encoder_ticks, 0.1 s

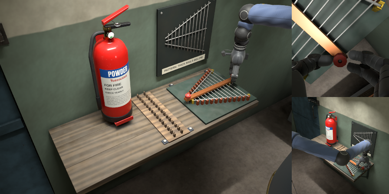R joints 125 107 -134 78 -78 -8 148, 339 -978 57, 0 0 -100, 11 -99 0, 31, tips 0 -28 158, 15 26 160, -15 26 160. Torso joints 732. Base. Camera 289 333 925, 31 -71 -63, -92 -39 -2
3470,3267,520,2940,1166,1958,3729,31,0,-28,158,15,26,160,-15,26,160,732,0,0,2048

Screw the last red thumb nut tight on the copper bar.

3437,3261,536,2944,1180,1973,3694,31,0,-27,158,15,25,159,-15,26,160,732,0,0,2048
